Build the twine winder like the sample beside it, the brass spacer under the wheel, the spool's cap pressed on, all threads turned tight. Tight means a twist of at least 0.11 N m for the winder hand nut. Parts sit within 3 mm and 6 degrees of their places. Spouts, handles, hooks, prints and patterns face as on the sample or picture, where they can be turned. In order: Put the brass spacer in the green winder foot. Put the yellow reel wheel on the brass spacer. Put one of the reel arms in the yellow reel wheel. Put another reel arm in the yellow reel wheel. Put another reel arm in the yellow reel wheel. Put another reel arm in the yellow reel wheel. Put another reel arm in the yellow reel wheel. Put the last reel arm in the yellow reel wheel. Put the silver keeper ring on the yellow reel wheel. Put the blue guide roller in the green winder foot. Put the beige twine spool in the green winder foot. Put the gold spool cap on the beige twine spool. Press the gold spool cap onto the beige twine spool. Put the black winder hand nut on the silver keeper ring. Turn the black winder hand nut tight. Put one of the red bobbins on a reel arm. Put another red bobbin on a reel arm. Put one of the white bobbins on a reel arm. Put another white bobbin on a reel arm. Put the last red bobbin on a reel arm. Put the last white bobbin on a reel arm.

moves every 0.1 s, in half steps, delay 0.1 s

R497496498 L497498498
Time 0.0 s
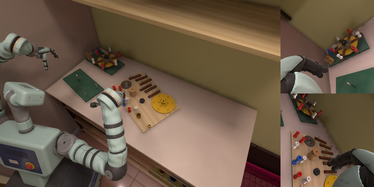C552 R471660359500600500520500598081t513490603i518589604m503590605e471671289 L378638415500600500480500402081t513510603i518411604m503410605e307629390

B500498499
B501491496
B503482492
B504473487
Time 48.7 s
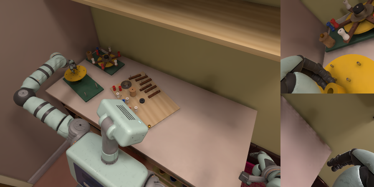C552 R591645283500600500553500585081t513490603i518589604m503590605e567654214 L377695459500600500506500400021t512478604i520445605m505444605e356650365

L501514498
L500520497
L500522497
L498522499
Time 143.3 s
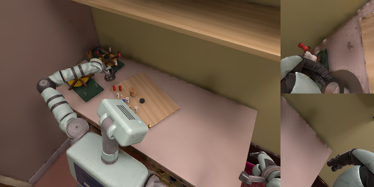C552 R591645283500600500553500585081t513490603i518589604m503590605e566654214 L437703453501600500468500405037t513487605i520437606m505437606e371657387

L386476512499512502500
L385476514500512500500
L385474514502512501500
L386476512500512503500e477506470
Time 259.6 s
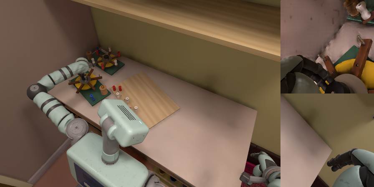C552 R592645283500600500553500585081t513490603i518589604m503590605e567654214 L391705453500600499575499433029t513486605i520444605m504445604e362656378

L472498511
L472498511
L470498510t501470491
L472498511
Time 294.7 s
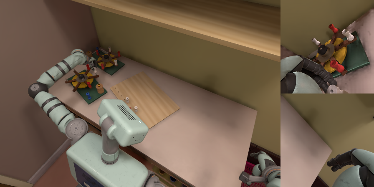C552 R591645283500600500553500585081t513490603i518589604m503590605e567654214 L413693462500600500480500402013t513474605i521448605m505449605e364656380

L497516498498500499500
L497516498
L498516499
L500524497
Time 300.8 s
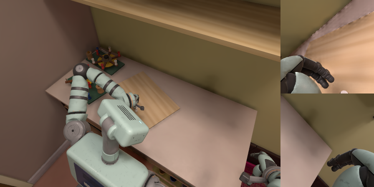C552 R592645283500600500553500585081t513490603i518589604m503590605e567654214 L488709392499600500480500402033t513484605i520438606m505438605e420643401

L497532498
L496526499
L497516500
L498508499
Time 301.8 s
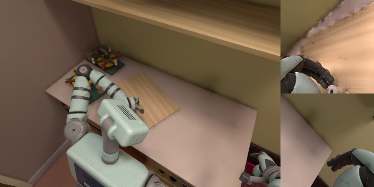C552 R592645283500600500553500585081t513490603i518589604m503590605e567654214 L488716392500600500480500402031t513482605i520439606m505439605e422647403

Lt500494500i500507500m500505500
Lt500496498i500502499m500500499
Lt500491498i499502499m500501499
Lt501487496i499504498m500504498
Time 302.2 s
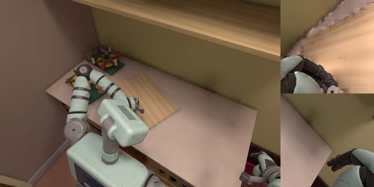C552 R592645283500600500553500585081t513490603i518589604m503590605e567654214 L488716392500600500480500402015t513476605i520449606m505447606e422647403

Li499506498m500505498
Lt501488496i499507498m500506498
hold
hold
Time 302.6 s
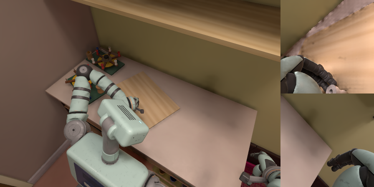C552 R592645283500600500553500585081t513490603i518589604m503590605e567654214 L488716392500600500480500402013t513473605i520448606m506446605e422647403

Lm499507498
hold
hold
hold
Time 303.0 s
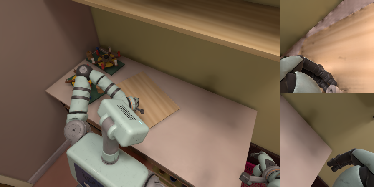C552 R592645283500600500553500585081t513490603i518589604m503590605e567654214 L488716392500600500480500402013t513473604i520449606m505447606e422647403

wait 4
L497494500
L494484501
L493472502
L479464512
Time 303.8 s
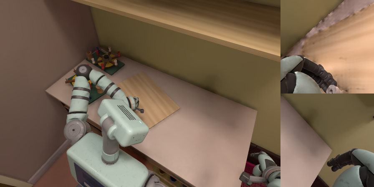C552 R592645283500600500553500585081t513490603i518589604m503590605e567654214 L488715392500600500480500402013t513473604i520449606m505447606e421647403

L457460528
L436462542500502500500
L419468554
L410474563
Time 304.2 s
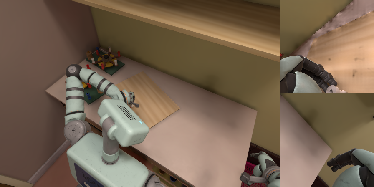C552 R592645283499600500553500585081t513490603i518589604m503590605e567654214 L480707397501600500480500402013t513473604i520449606m505447606e406645401

L408476563500502500500
L408476563
L408476563502502501500
L409476562
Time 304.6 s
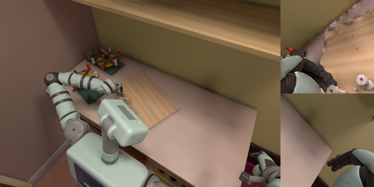C552 R591645283500600500553500585081t513490603i518589604m503590605e567654214 L459702411501600500478500402013t513473604i520449606m505447606e379651392

L409474564
L409476564502502501500
L408476563
L409476562502502501500
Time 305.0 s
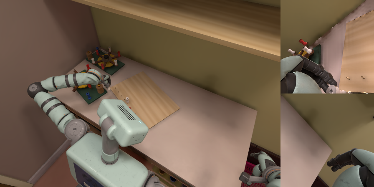C552 R591645283500600500553500585081t513490603i518589604m503590605e567654214 L439697426501600500477500403013t513473604i520449606m505447606e362655377

L410476563e476512469
L410476563500502503500e483514480
L409476562
L409476562500502500500
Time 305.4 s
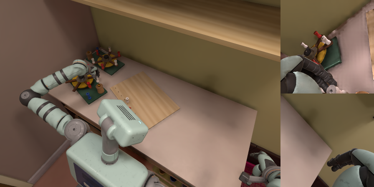C552 R591645283500600500553500585081t513490603i518589604m503590605e567654214 L419692440501600500476500403013t513473604i520449606m505447606e356658369

L410474563
L410474563502502501500
L410476563
L412476561502502501500
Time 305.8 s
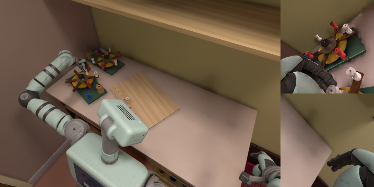C552 R591645283500600500553500585081t513490603i518589604m503590605e567654214 L398687454501600499474500403013t513473604i520449606m505447606e355658369

L412476561
L412482561
L416492559502502504500
L433512550
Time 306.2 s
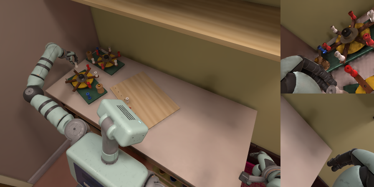C552 R591645283500600500553500585081t513490603i518589604m503590605e567654214 L380683466502600499473500404013t513473604i520449606m505447606e360656376

L458540533
L478550516502500501500t502489497m500507497
L492540504
L500522497
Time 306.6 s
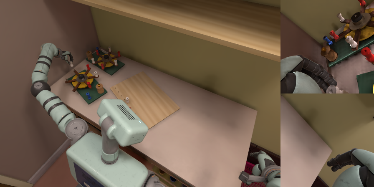C552 R591645284500600500553500585081t513490603i518589604m503590605e567654214 L366690476500600500472500404013t513473604i520449606m505447606e365657382

L502506497
hold
hold
hold
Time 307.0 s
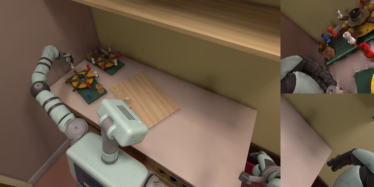C552 R591645283500600500553500585081t513490603i518589604m503590605e567654214 L366694476500600500472500404013t514474605i520449606m505448605e365657382

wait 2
L502496497
L504496495
hold
L500496497
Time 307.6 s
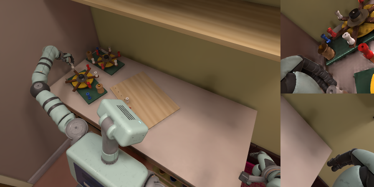C552 R591645283500600500553500585081t513490603i518589604m503590605e567654214 L367694476500600500472500404013t514474605i520449606m505448605e365657381

hold
Lt500489497m500506497
L501504498501500498500
L503512500
L500514500503500500500
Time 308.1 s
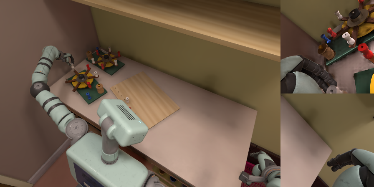C552 R591645283500600500553500585081t513490603i518589604m503590605e567654214 L367694476501600500472501404013t513474605i520449606m505448605e364657381

L500514500
L500522497
L500530497
L500526497
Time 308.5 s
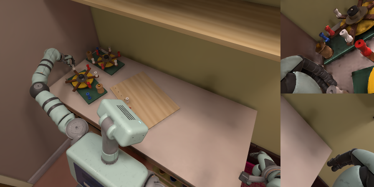C552 R591645283500600500553500585081t513490603i518589604m503590605e567654214 L367699476501600502472502404013t513474605i520449605m505448605e364658381

L501518498
hold
hold
L500496497
